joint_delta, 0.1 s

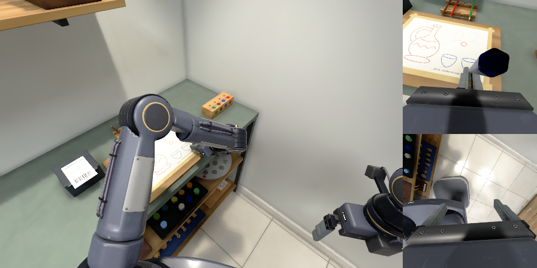R joints -16 -21 -8 126 -23 80 13, 241 -271 165, 0 0 -100, 0 -100 0, 110. L joints -15 56 16 87 -81 87 136, 550 150 40, 30 71 -63, 92 -39 1, 6. Torso joints 451. Base. Camera 52 15 627, 69 14 -71, 20 -98 0

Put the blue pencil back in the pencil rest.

L503495502512506497504494 B500500500
